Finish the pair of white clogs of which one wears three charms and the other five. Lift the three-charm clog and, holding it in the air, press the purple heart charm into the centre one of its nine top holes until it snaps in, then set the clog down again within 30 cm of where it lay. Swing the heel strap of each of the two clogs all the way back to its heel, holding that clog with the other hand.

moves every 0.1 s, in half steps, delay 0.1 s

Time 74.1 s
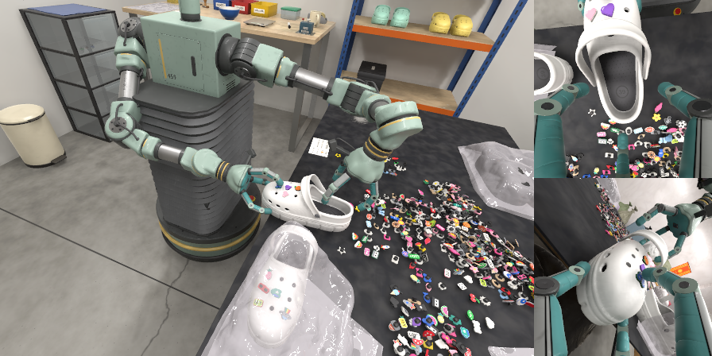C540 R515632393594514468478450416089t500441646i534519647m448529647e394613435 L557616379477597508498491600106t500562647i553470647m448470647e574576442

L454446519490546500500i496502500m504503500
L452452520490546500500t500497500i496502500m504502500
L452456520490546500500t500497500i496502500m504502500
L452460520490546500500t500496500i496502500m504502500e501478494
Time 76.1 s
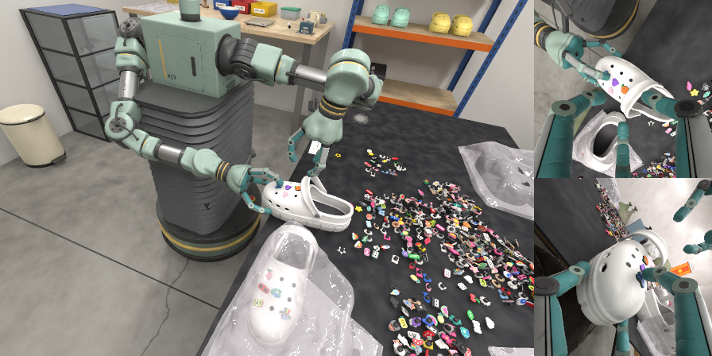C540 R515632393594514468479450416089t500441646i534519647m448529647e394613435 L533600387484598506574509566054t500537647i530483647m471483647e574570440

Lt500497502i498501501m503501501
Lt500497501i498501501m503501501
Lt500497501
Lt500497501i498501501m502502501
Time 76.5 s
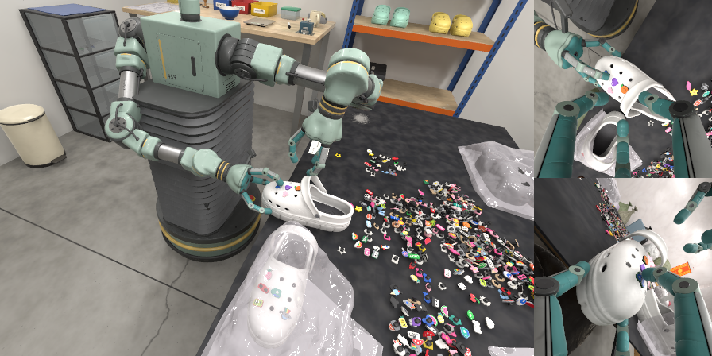C540 R515632393594514468479450416089t500441646i534519647m448529647e394613435 L533600387484599505574508566047t500533648i527485648m475485648e574570440

Lt500497501i498501501m502502501
Lt500497501i498501501m502502501
Lt500497501i497501501m503501501
Lt500497501i497501501m503501501
Lt500497501i498502501m503501501
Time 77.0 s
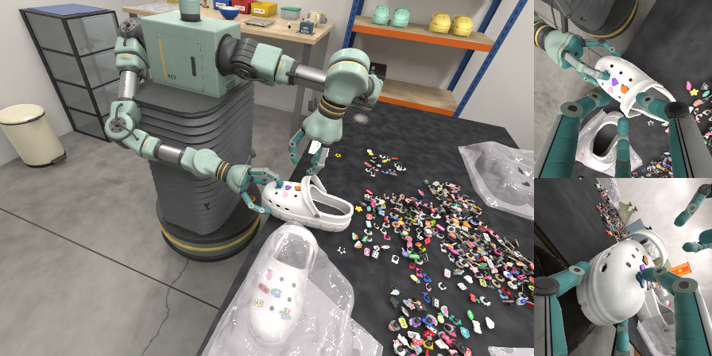C540 R515632393594514468479450416089t500441646i534519647m448529647e394613435 L533600387484599506574508566040t500529650i524486649m477487649e574570440

Lt500496500i498502500m502502500
Lt500495500i498502501m503502501
Lt500494499i497502500m503502500
Lt500494499i497502500m503502500
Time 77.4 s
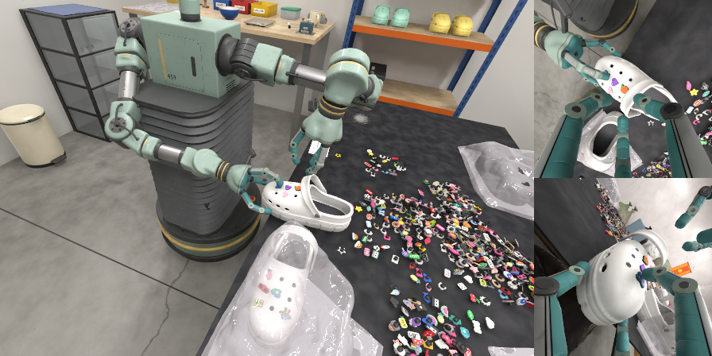C540 R515632393594514468479450416089t500441646i534519647m448529647e394613435 L533600387484599506574508566034t500525650i522487650m479488650e574570440

L498498504t500488496i489506496m511506496
L487508506t500487497i487507497m512507497
L475522507t500489498i489506497m511506497
L468532508t500493500i493504499m507504499
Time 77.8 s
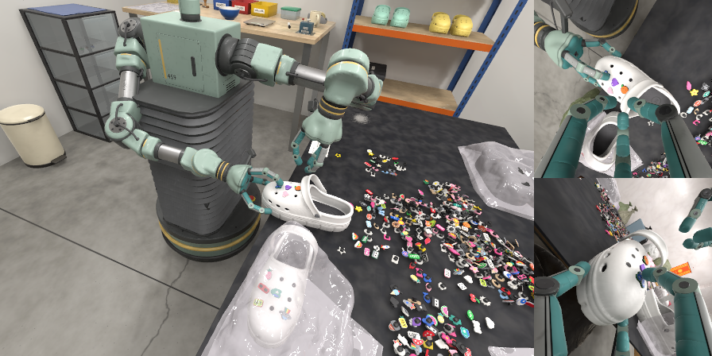C540 R515632393594514468479450416089t500441646i534519647m448529647e394613435 L532600388484599506574508566013t500513647i514492648m488493648e574570440

L466538509t500494500i494503499m506503499
L472540510i495503500
L478542507t500495497i495503497m506504497
L487542506t500494497i494504496m507505496
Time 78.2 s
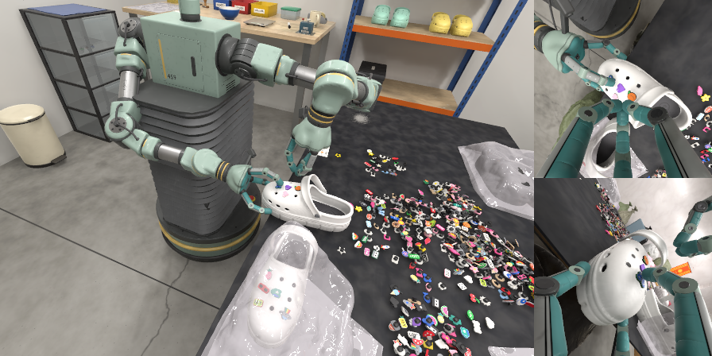C540 R515632393594514468478450416089t500441646i534519647m448529647e394613435 L527606388484599506575508566000t500507648i508495648m493496648e574571440

L494540505i494504496
L506532501i494504497
L516522498
L528500493t500494497
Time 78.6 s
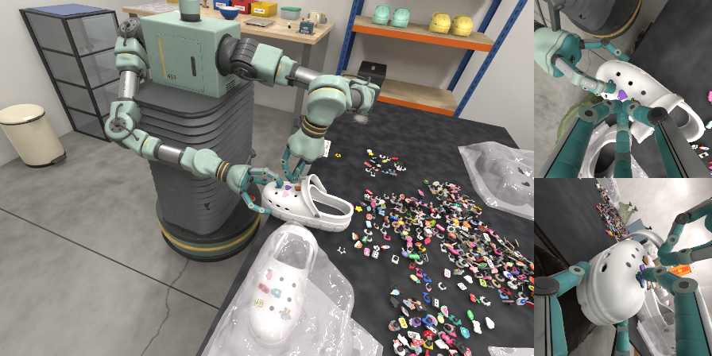C540 R515632393594514468479450416089t500441646i534519647m448529647e394613435 L526613389484599506575508566000t500507647i507496647m494496648e574574441

L535480490
L543468487
L547466486500500500500
L553472483t500495497m506504496
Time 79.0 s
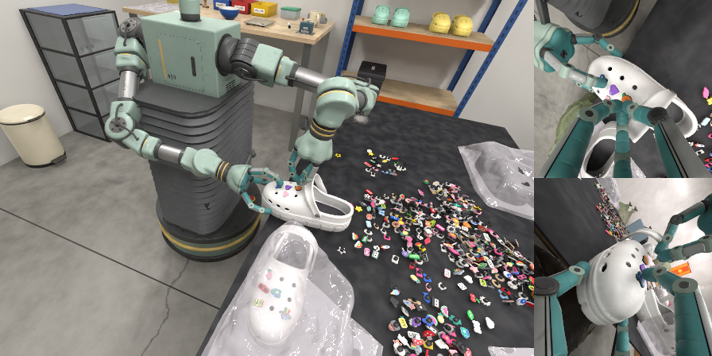C540 R515632393594514468479450416089t500441646i534519647m448529647e394613435 L531612387484599505575509566000t500506647i507496648m494496648e574575442

L556476484
L558484483
L556488484m506504497
L558494483
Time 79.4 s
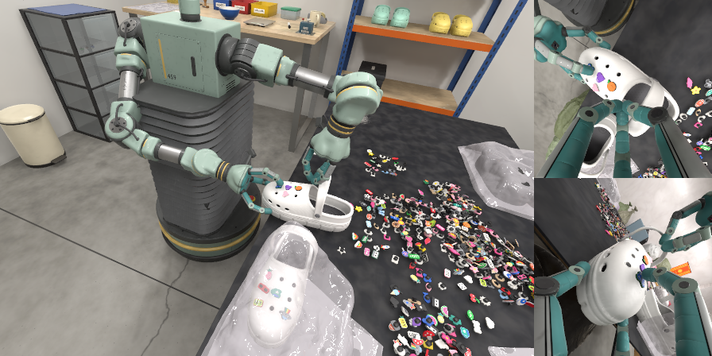C540 R515632393594514468479450416089t500441646i534519647m448529647e394613435 L540609384483598506575509566000t500507647i507496647m494496647e574574442

L558496483
L558502483
L558506483
L556510484t500495498
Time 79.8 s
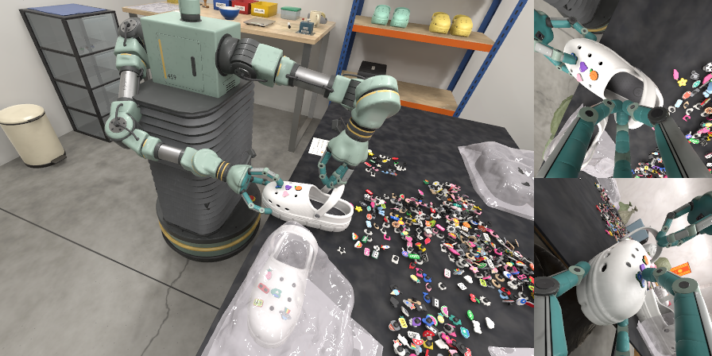C540 R515632393594514468479450416089t500441646i534519647m448529647e394613435 L550609381483598506574509566000t500507647i507496647m494496648e574574442

L553514483
L552520485
L547526486t500494497i493504496m507504496
L540528489t500491495i489507493m511507493
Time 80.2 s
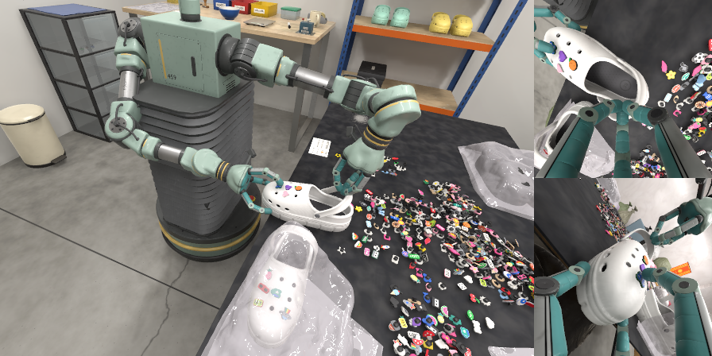C540 R515632393594514468479450416089t500441646i534519647m448529647e394613435 L559611377483598506575509566000t500507647i507496647m494496648e574574441

L529528492m512507493
L520526497t500490495i488507493m513508492
L514522499t500489494i487508492
L508514501m513509491
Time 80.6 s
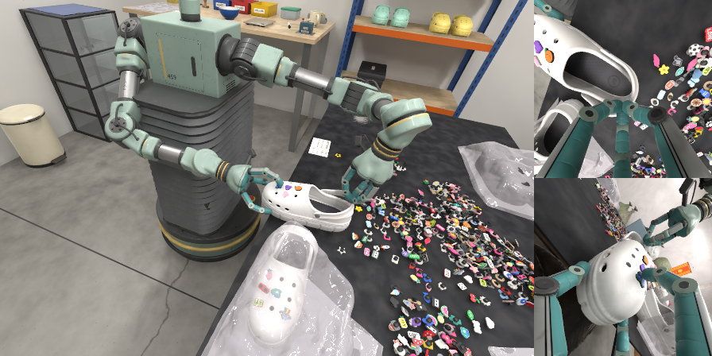C540 R515632393594514468479450416089t500441646i534519647m448529647e394613435 L565617375483598506575509566000t500506647i507496647m495496647e574576440

L504504502m513509492
L504490502t500489495
L507472499
L510456500
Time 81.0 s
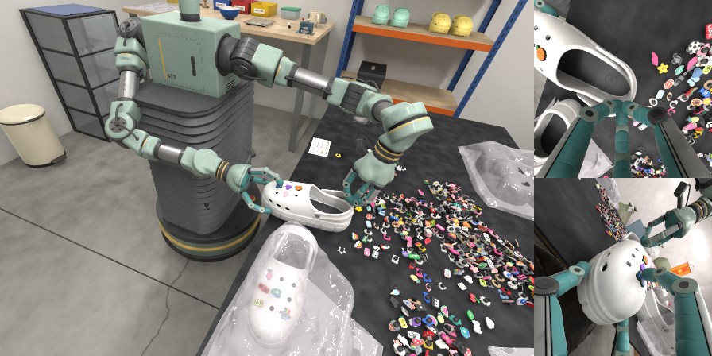C540 R515632393594514468479450416089t500441646i534519647m448529647e394613435 L566618375484598506575509566000t500506647i507496647m495496648e574575440

L509446498i487507492
L506456501t500490495i488507493m512508492
hold
hold
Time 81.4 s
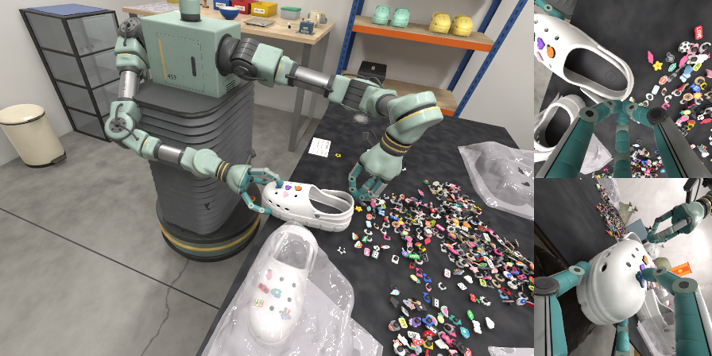C540 R515632393594514468479450416089t500441646i534519647m448529647e394613435 L568611374484599505574509566000t500506647i506496647m495496648e574572439

hold
Lt500492496i491505495m510507494
Lt500496498i495503498m505504497
Li495503497m505503497
Li495503497
hold
Lt500496497
hold
Lm506504496
Lt500496498m505503497
Lt500514505i511493504m489494504
Lt500547507i537478507m460477506
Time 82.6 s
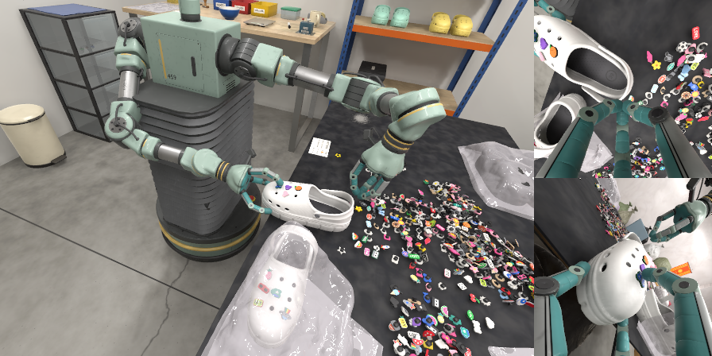C540 R515632393594514468479450416089t500441646i534519647m448529647e394613435 L568610374484598506574509566000t500507647i507496647m494496648e573571439

Lt500569502i557466502m447469503
Lt500554498i549472498m446469496
Lt500534492i531482494m464480492
Lt500515494i518490493m480489493
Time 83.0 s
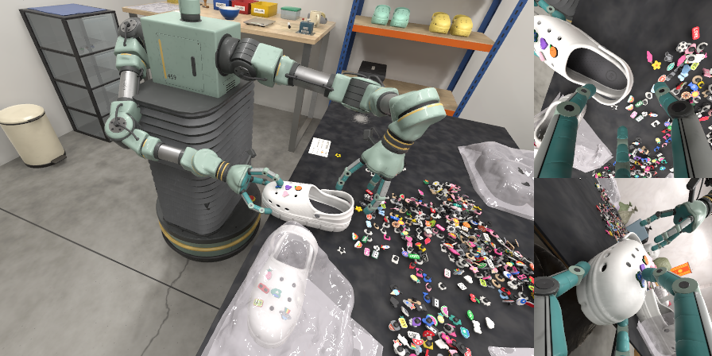C540 R515632393594514468479450416089t500441646i534519647m448529647e394613435 L568610374484598506574509566111t500568652i554468653m448469653e573571439

hold
Li506497497
Lm499500500
L497496505500502500500
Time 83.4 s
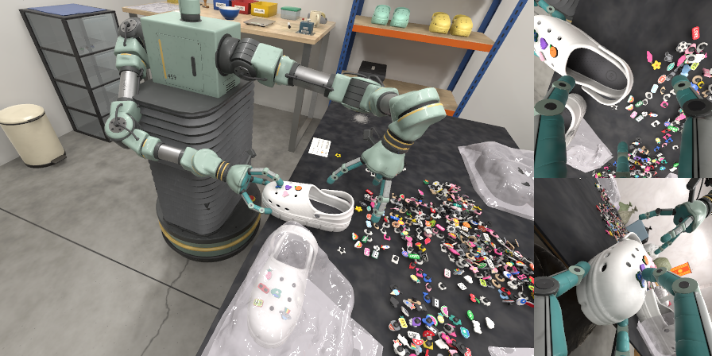C540 R515632393594514468479450416089t500441646i534519647m448529647e394613435 L568610374484598506574509566142t500582647i570459647m429458646e573571439

L493498508497516502500t500499500
L489502509494530505500t500499500
L485506510492540506500
L483506511492544506500
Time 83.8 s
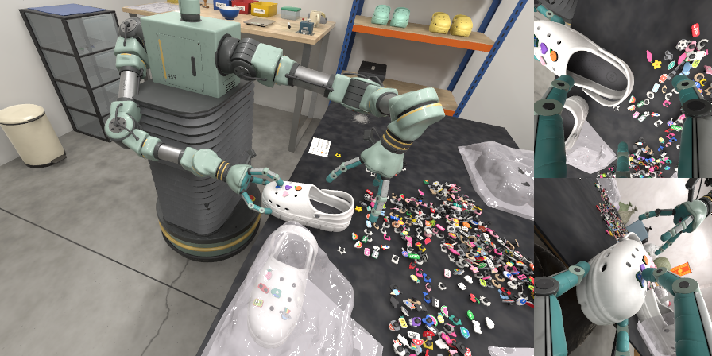C540 R515632393594514468479450416089t500441646i534519647m448529647e394613435 L567611374483598505579510561142t500582647i571459646m429459647e574572439

L483506511492546506500
L483506511491548507500
L483506511491548507500
L483508511491546507500e501506504
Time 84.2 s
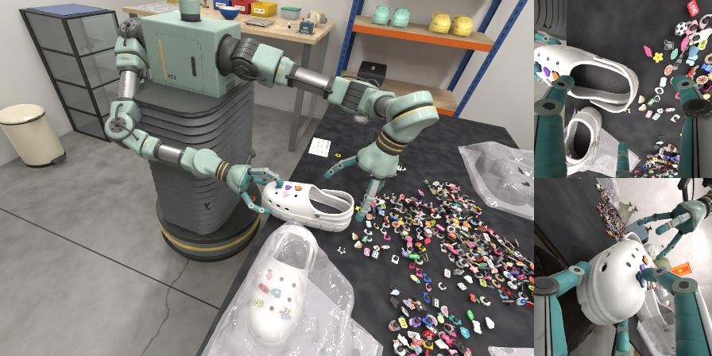C540 R515632393594514468479450416089t500441646i534519647m448529647e394613435 L565612375481598506591516538142t500582646i571459646m429459647e574575440

L482506509492546506500e500504503
L482506509492546506500e500504503
L482506509491548507500e501502504
L483506511491546507500e500506500
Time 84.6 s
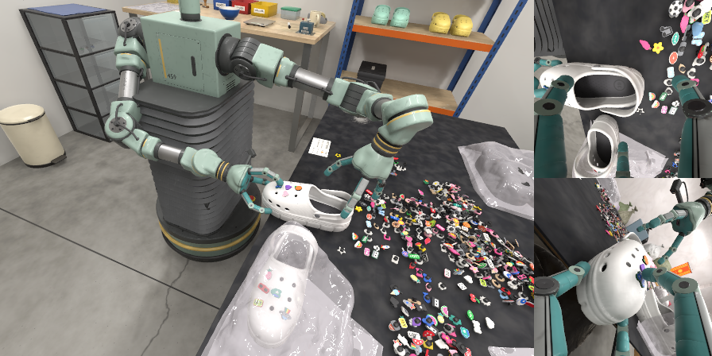C540 R515632393594514468479450416089t500441646i534519647m448529647e394613435 L562614377479597506597521512142t500582646i571459646m429459647e574576441

L483508511491546507500
L483510511492546506500
L480528510492540506500
L476546511494532505500
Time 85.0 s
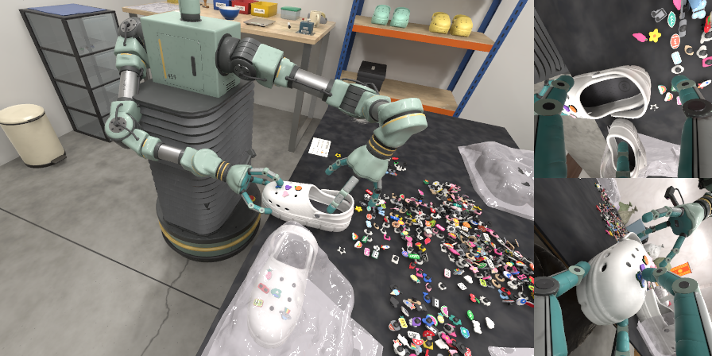C540 R515632393594514468479450416089t500441646i534519647m448529647e394613435 L559616378476597508596524484142t500582646i571459646m429459647e574578441

L476560511495520504500
L477562510
L482556509
L485548507
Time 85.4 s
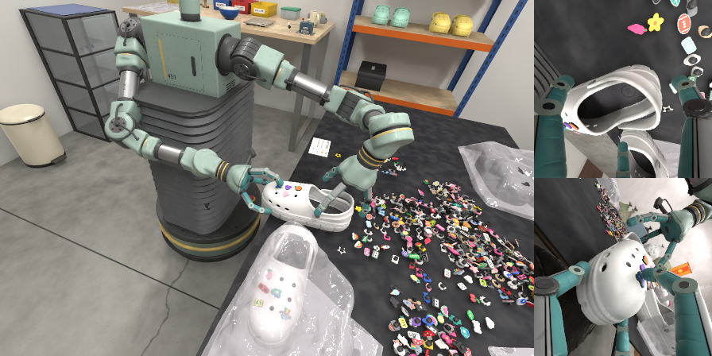C540 R515632393594514468479450416089t500441646i534519647m448529647e394613435 L556625379475597508592526470142t500582646i571459646m429459647e573584443

L491530505
L495514504
hold
hold
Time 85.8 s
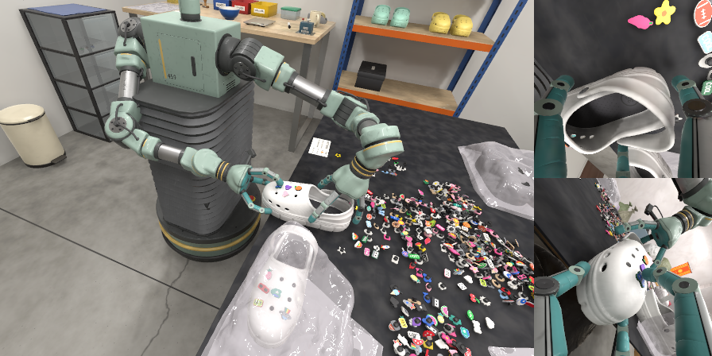C540 R515632393594514468479450416089t500441646i534519647m448529647e394613435 L554631379475597508592526470142t500582646i571459646m429459647e572589443

hold
Lt500495500i496502500m504502500
Li495503500m505503500
Lt500495500
Lt500496500i496502500m503502499
Li496503500m503502500
Lt500497500i496503500m504502500
Lt500497500i496502500m504502500
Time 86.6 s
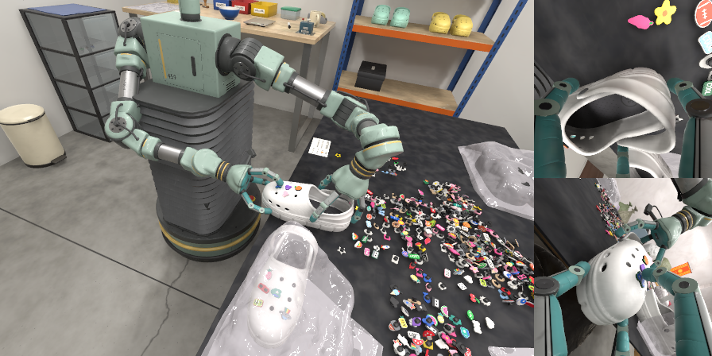C540 R515632393594514468479450416089t500441646i534519647m448529647e394613435 L554632380475597508592526470132t500575647i563464647m436463647e571589444

Lt500502500i496502500m504502500
Lt500502500i496502500m504502500
Li496502500m504502500
Li496502500m504502500
Lt500497500i499501500m501501500
Lt500488502i488507502m511506502
Lt500476502i473515500m527515500
Lt500465501i458524494m542524495
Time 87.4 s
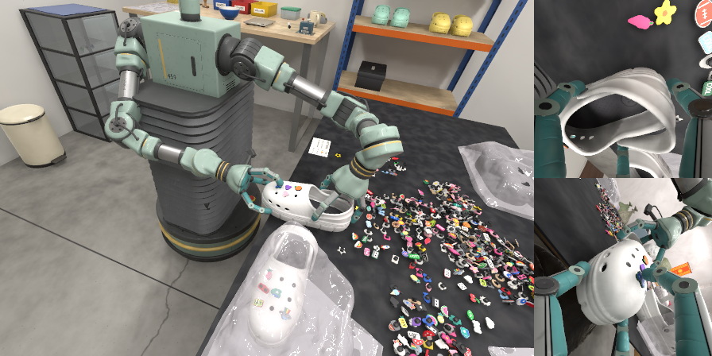C540 R515632393594514468479450416089t500441646i534519647m448529647e394613435 L554632380475597508592526470121t500573647i557467647m442467647e571589444

Lt500464500i456525492m545525493
hold
Lt500465500i456523493
Li456522493
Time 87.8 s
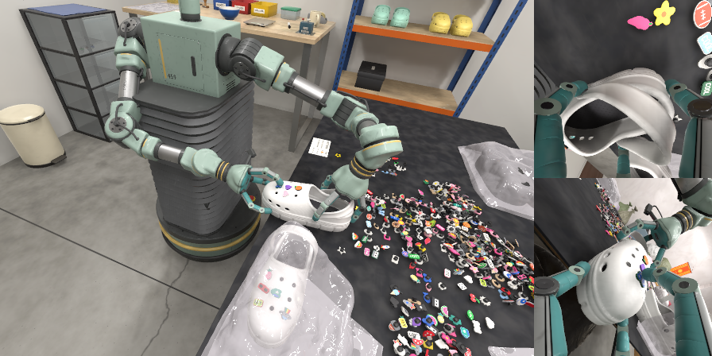C540 R515632393594514468479450416089t500441646i534519647m449529647e394613435 L554632380476597508592525470117t500571647i556469647m443469647e571589444

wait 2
Rt500493499i506504500m494503499
Rt500491499i506504501
Rm494504499
Ri506504501m496503500 Li456521493m545522494
Rt500499501i506503500m498502500
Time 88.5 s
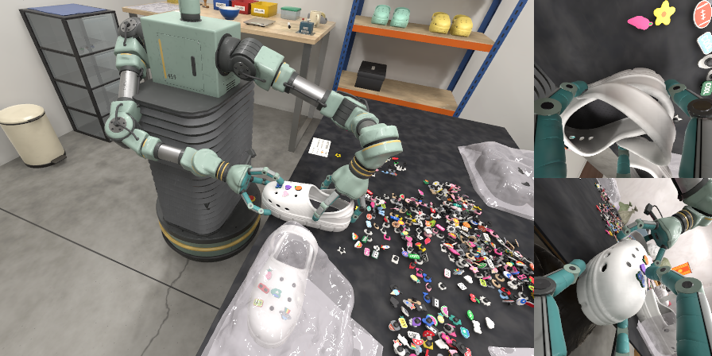C540 R515632393594514468479450416103t500432646i539523648m443532646e394613435 L554632380476597508592525470117t500571647i556469647m443469647e571589444

Rt500501501
Rt500501501i504502499m499501500
Rt500499500i504503499
Rt500499500i504503499
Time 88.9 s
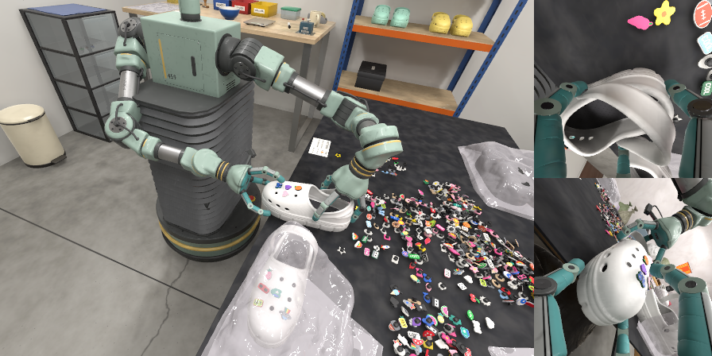C540 R515632393594514468479450416108t500433646i545525648m442534646e394613435 L554632380476597508592525470117t500570647i556469647m443468647e571589444

Ri504503499
Rt500499500m499501500 Li455521492m545522493
Ri502501500
hold
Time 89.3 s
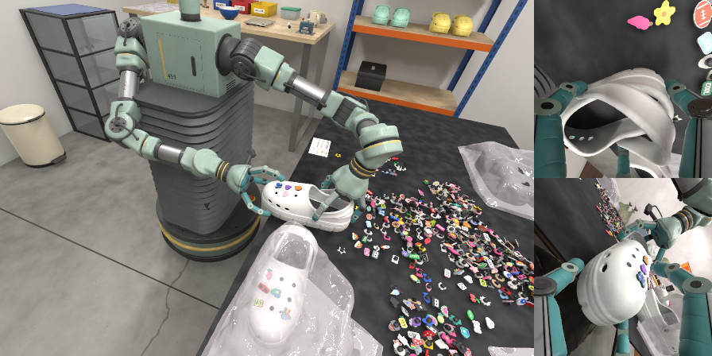C540 R515632393594514468479450416115t500431646i550529647m440535646e394613435 L554632380476597508592525470117t500570647i556469647m443468647e571589444

Rm499501500
Rt500507501i494496500m506496501
Li455520492m546521493
Rt500507501i494496500m506496501
Rt500505501i494497500m505497501
Rt500503500i494497500m504498500
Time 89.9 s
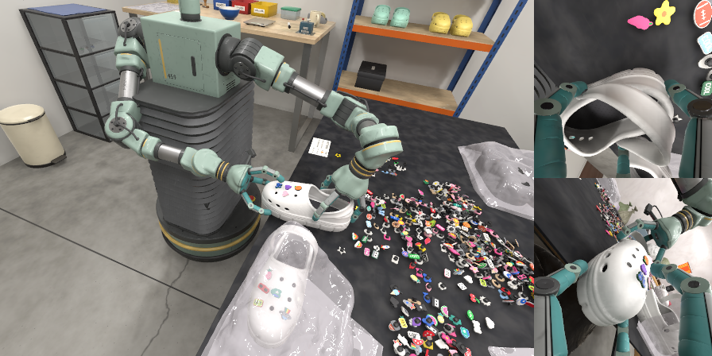C540 R515632393594514468479450416102t500437647i545526647m445531647e394613435 L554632380476597508592525470117t500570647i556469647m443468647e571589444

Rt500503500i495497500
Rt500501499i495497500m503498500
Rt500501499i496497500m504498500
Rt500502499i496497500m505497500
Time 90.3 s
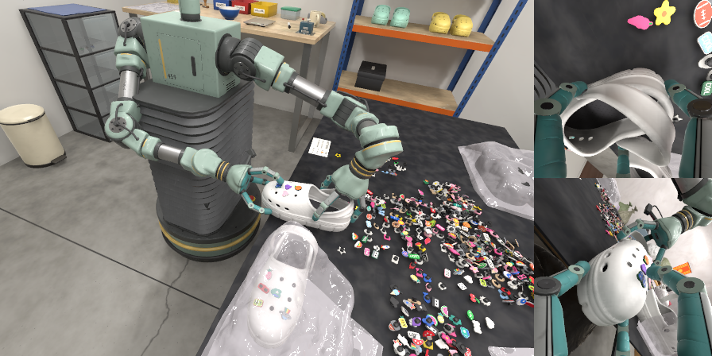C540 R515632393594514468479450416094t500440647i539523647m448530647e394613435 L554632380476597508592525470117t500570647i556469647m443468647e571589444

Rt500504499i496498500m505496500
Rt500507500i496498500m506496500
Rt500510500i496498500m505495500 Lt500467500i454520492m547521493
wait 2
Rt500504501m504497500 Lt500476502i465516497m536517498
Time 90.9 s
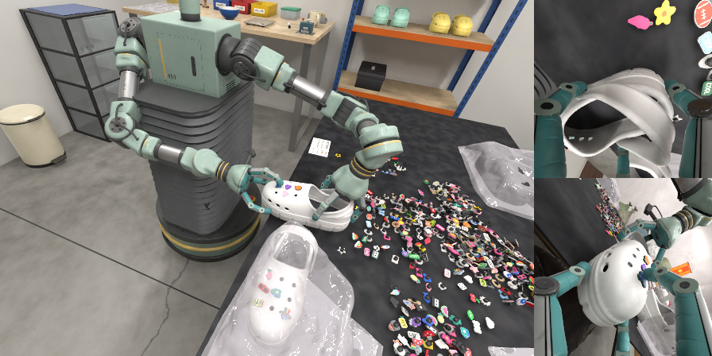C540 R515632393594514468479450416089t500442646i534520647m448531647e394613435 L554632379476597508592526470117t500570647i556469647m443468647e571589444

Rt500505501m505495500 L498496504500502500500t500492501i488505501m513505501
Rt500506501 Lt500501500i501500500m499500500
Rt500508501m505494501 Lt500502500i502499500m498499500
Rt500509500m505494500 Lt500503500i503498500m498498500
Rt500510500 Lt500503500i503498500m498498500
Lt500506500i511493500m490493500
Lt500507500i512493500m487491499
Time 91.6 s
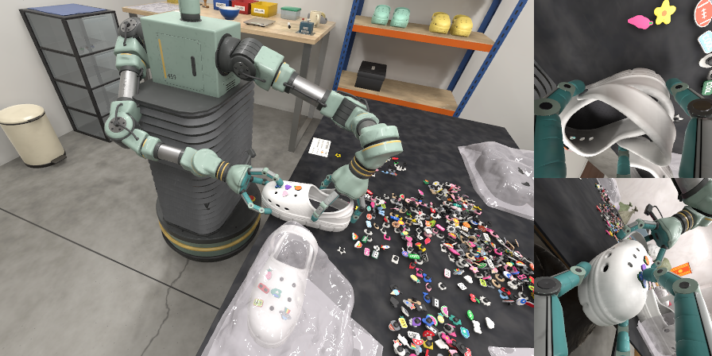C540 R515632393594514468479450416089t500442647i534520647m448530647e394613435 L554632380476597508592526469125t500574647i559467647m439466647e572589444

Lt500507500i509494500m491493500
Lm498498500
Lt500501500
hold
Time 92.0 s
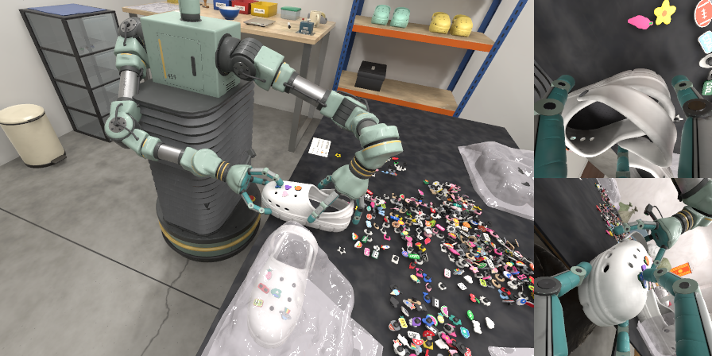C540 R515632393594514468479450416089t500443647i534521647m448530647e394613435 L554632380476597508592526469142t500583647i571459647m428458647e572589444

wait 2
L498458501
L497420500
L498388497
L492382499
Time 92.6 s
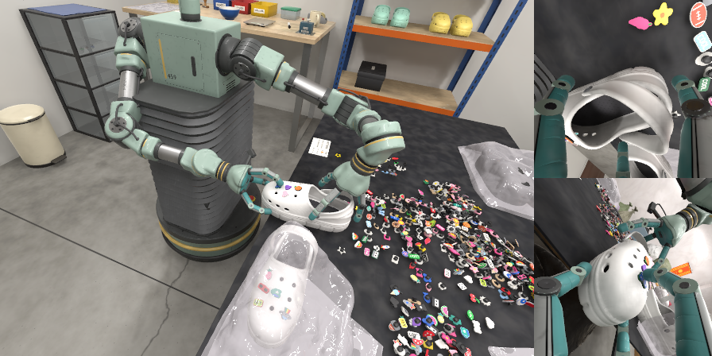C540 R515632393594514468479450416089t500443647i534521647m448531647e394613435 L554627379476597508592526469142t500582647i571459647m429459647e572586443

L478396505
L460418511
L454452516
L457484516
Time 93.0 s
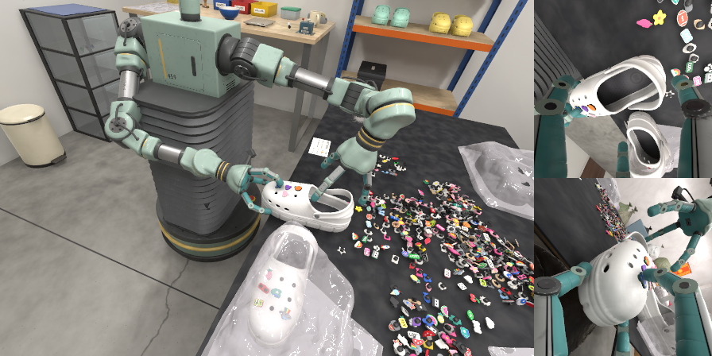C540 R515632393594514468479450416089t500443647i534521647m448531647e394613435 L551610379476597508592526469142t500582647i571459647m429459647e574575441

L474508513
L491522507
L502522503
L506522501
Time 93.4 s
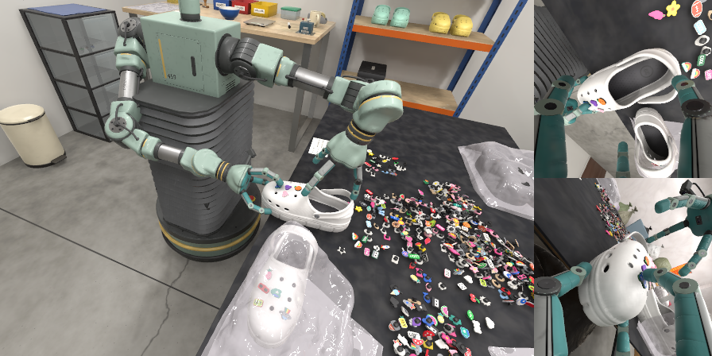C540 R515632393594514468479450416089t500443647i534521647m448531647e394613435 L546610381476597508592526469142t500582647i571459647m429459647e574575441

L507518499
L506516501
hold
L500500503
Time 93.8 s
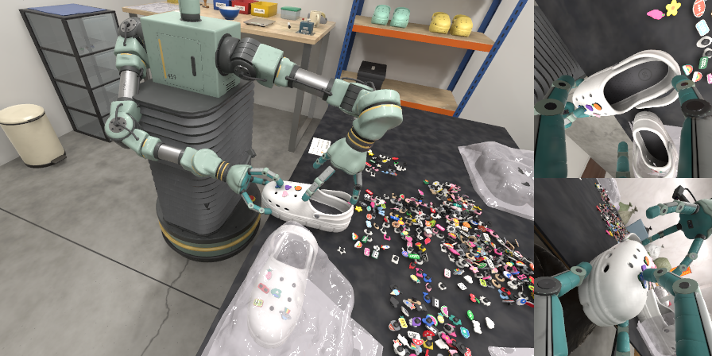C540 R515632393594514468479450416089t500443647i534521647m448531647e394613435 L547613381476597508592526469142t500582647i571459647m429459647e574577442

L497486505
L494472505
L492458506
L491452505
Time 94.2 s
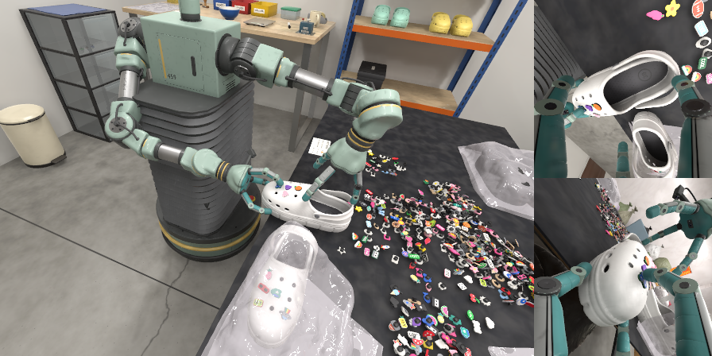C540 R515632393594514468479450416089t500443647i534521647m448531647e394613435 L547612381476597508592526469142t500582647i571459647m429459647e574577442

L494462505
L495478504
hold
hold
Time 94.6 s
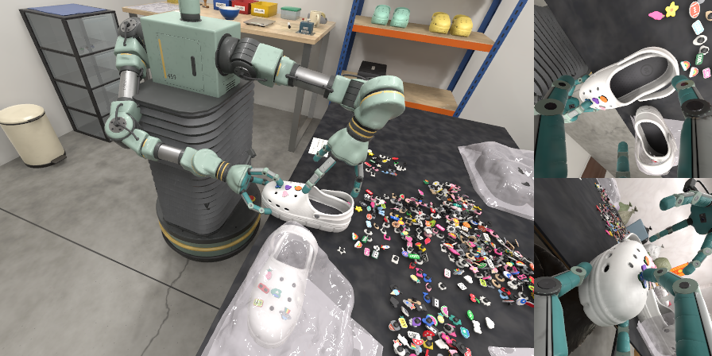C540 R515632393594514468479450416089t500443647i534521647m448531647e394613435 L546607381476597508592526469142t500582647i571459647m429459647e574574441

hold
Rt500493500i506504501m495503500
Rt500491499m494504499
hold
Rt500493499i506503500m495503499
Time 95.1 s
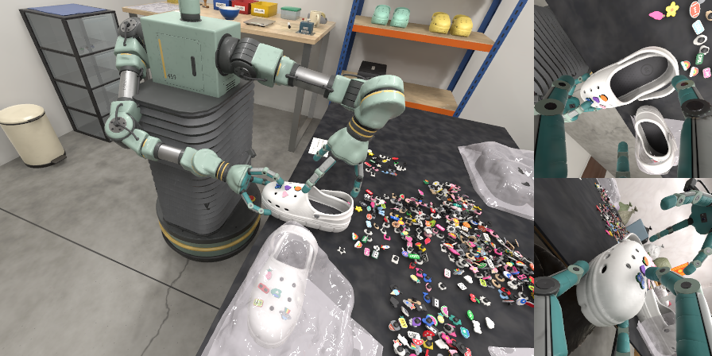C540 R515632393594514468479450416100t500437647i538524648m444533646e394613435 L546607381476597508592526469142t500582647i571459647m429459647e574573441

Rt500497500i506502500m498501500
Rm499500501
Rt500499501i504502500m499500501
Ri504502499
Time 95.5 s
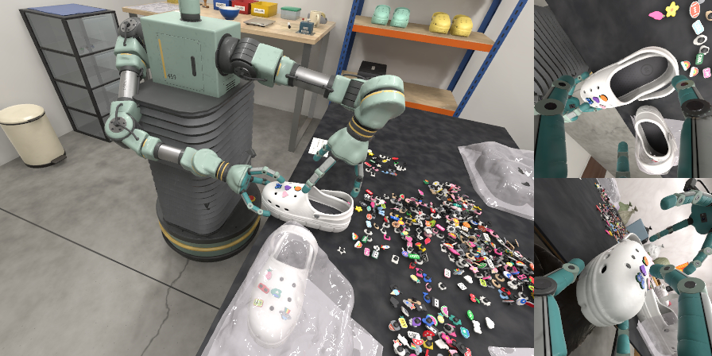C540 R515632393594514468479450416109t500432646i545526648m441535646e394613435 L546607381476597508592526469142t500582647i571459647m429459647e574573441

Rm498500500
Rt500498500i503502499m498501500
Rt500497500i504502499m498501500
Rm498501500
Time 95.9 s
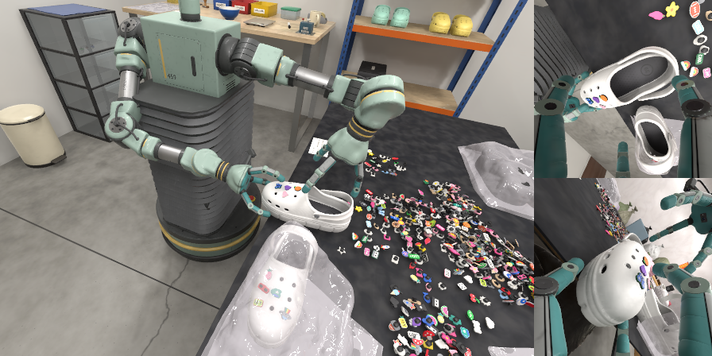C540 R515632393594514468479450416114t500431647i548528647m439535647e394613435 L546607381476597508592526469142t500582647i571459647m429459647e574573441

Rt500497500m498501500
Rt500497500
R489494506
R473492511t500498500
R451490518
